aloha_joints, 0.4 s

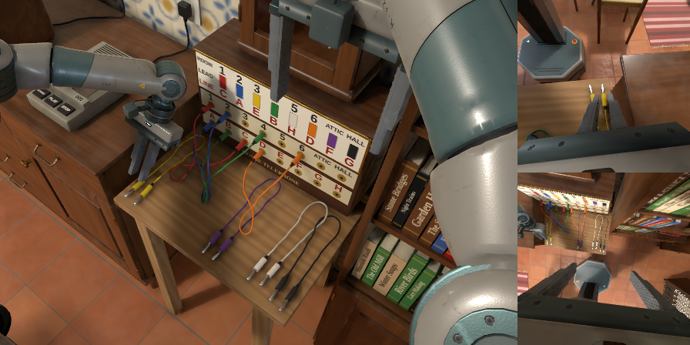R joints 143 13 -104 66 -42 110 -128, 529 -60 550, 0 0 -100, 6 -100 0, 128. L joints 101 51 -116 92 -71 98 -136, 517 401 54, -46 9 -88, -7 99 14, 20. Torso joints 523. Base. Camera 183 -230 917, 48 37 -79, 64 -77 3
[1.768, 0.889, -2.023, 1.612, -1.235, 1.705, -2.380, 0.16, 2.497, 0.223, -1.813, 1.154, -0.733, 1.919, -2.227, 1.00, 0.523, 0.000, 0.000, 0.000]

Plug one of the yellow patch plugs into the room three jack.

[1.714, 0.886, -2.029, 1.602, -1.277, 1.664, -2.412, 0.16, 2.497, 0.223, -1.813, 1.154, -0.733, 1.919, -2.227, 1.00, 0.523, 0.000, 0.000, 0.000]
